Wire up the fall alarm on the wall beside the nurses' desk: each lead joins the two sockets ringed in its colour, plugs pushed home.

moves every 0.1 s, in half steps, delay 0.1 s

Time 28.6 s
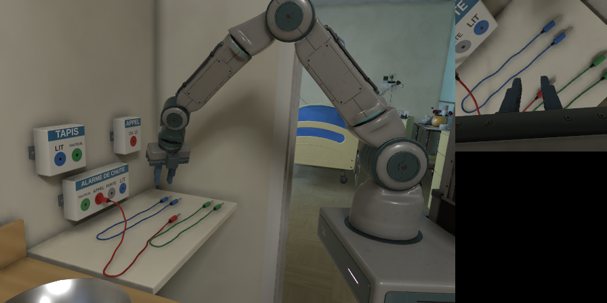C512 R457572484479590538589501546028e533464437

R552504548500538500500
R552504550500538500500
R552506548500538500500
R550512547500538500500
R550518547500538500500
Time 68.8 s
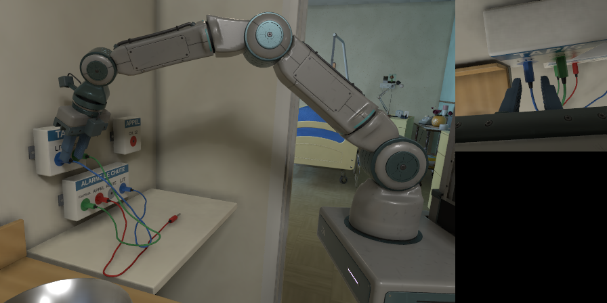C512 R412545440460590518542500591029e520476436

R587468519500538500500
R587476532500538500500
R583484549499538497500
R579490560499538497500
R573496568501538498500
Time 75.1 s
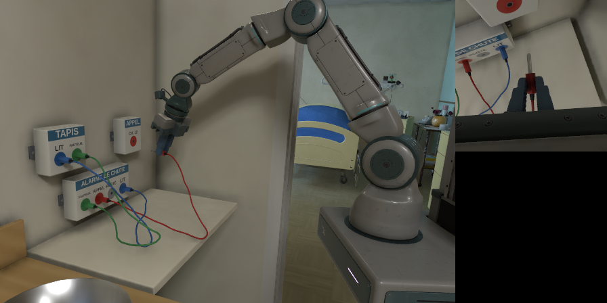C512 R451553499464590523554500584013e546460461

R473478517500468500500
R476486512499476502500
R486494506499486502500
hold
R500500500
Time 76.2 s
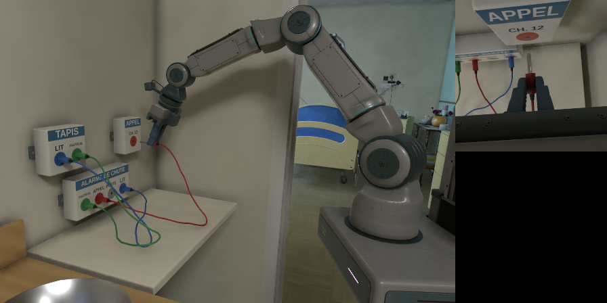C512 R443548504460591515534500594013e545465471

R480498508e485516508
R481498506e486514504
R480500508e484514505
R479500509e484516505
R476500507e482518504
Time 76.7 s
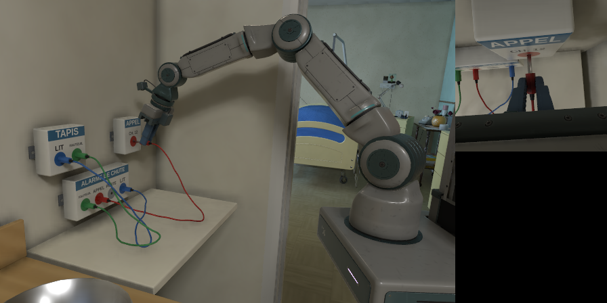C512 R437548506460591515535500594013e541470474

R475500509501500503500e482518504
R472500510e481520506
R472500510
R469500511502500505500
R475500509
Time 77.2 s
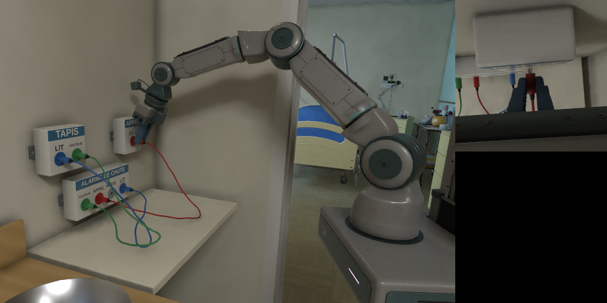C512 R431548508461591514534500594013e536475475

hold
hold
R491500504503502504500
R500500500
R503500499501500503500
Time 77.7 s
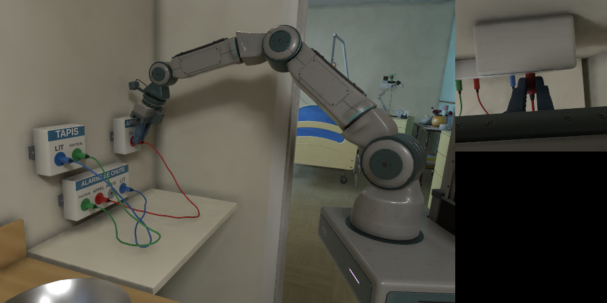C512 R431548508461591514535500594013e535476475

hold
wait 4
R503500499
hold
hold
R503500499500500500515
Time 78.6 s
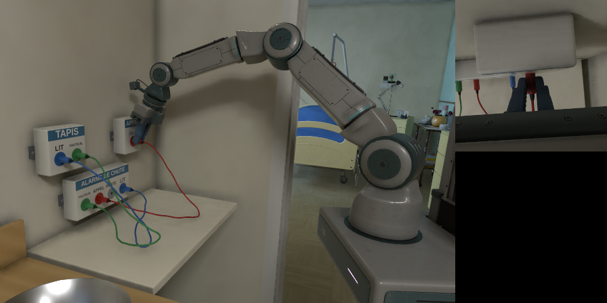C512 R431548508460590515535500594013e537475475

hold
hold
hold
R504492497500500500512
R509480496
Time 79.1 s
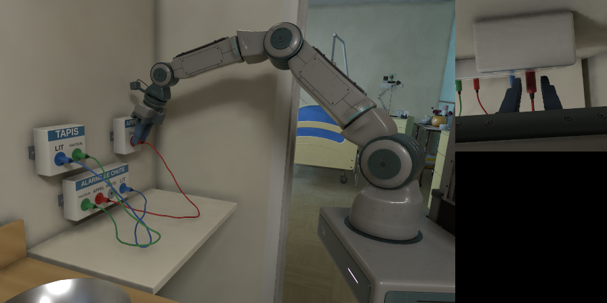C512 R431548508460590515535500594028e537474475

R523460492
R539440487
R556432480
R570440474
R574452471
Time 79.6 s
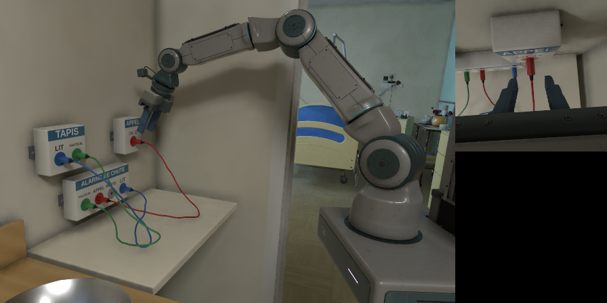C512 R439536505460590515535500594040e545465471

R568462475
R551474480
R534484487
R520492492
hold
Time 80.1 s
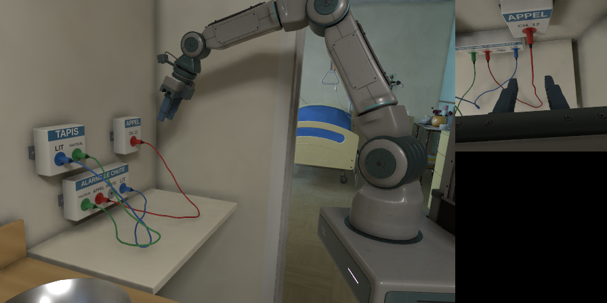C512 R454527499460590515535500594040e560454463

hold
hold
R500500500
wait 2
R499498502
hold
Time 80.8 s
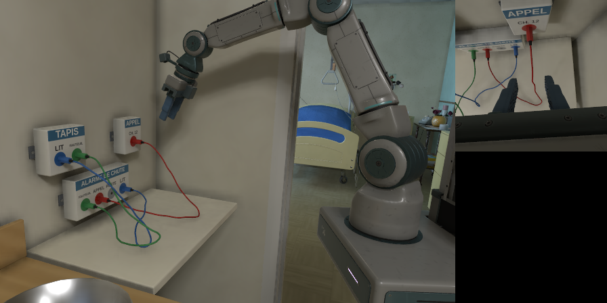C512 R455527499460590515535500594040e560453463

R500500500
hold
hold
hold
hold
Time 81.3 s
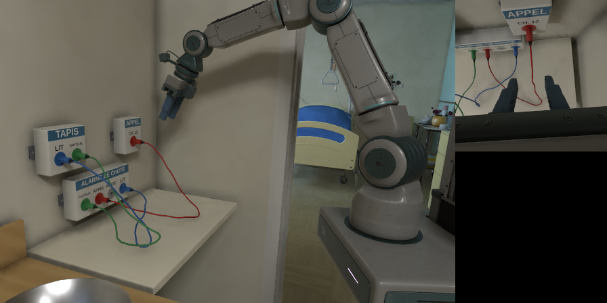C512 R455527499460590515535500594040e560453463

hold
hold
hold
hold
hold
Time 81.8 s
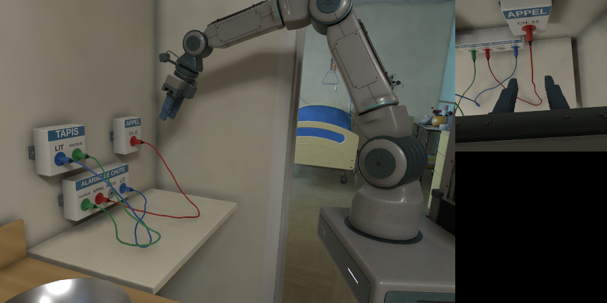C512 R455527499460590515535500594040e560453463

done
